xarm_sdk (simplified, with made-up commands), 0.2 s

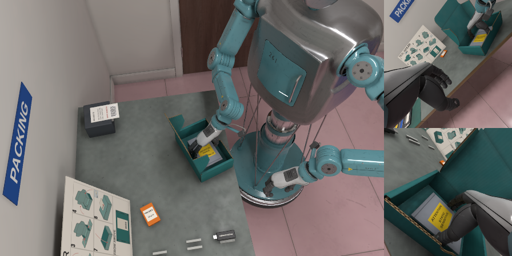R 444 -22 30, 0 -6 -100, 99 -14 1, 81, tips 16 0 125, 21 96 125, 4 97 126. L 384 300 146, 2 4 -100, -87 50 0, 41, tips 15 -19 124, 21 -75 126, 4 -75 125. Base. Camera 864 509 1211, -31 -45 -84, -81 59 -2
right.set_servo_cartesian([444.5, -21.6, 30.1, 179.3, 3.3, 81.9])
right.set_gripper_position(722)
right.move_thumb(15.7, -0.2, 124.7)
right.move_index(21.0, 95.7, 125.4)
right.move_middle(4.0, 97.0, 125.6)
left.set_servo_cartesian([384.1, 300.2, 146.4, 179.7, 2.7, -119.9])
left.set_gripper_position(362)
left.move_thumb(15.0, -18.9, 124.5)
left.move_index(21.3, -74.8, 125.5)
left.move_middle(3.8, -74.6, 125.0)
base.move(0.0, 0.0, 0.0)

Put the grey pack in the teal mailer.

right.set_servo_cartesian([443.5, -21.4, 19.1, 179.2, 3.2, 81.9])
right.set_gripper_position(593)
right.move_thumb(15.7, 2.9, 124.7)
right.move_index(21.0, 92.7, 125.4)
right.move_middle(4.0, 96.0, 125.6)
left.set_gripper_position(364)
left.move_thumb(15.5, -19.5, 124.7)
left.move_index(21.3, -74.9, 125.5)
left.move_middle(3.8, -74.7, 125.0)
base.move(0.0, 0.2, 0.0)
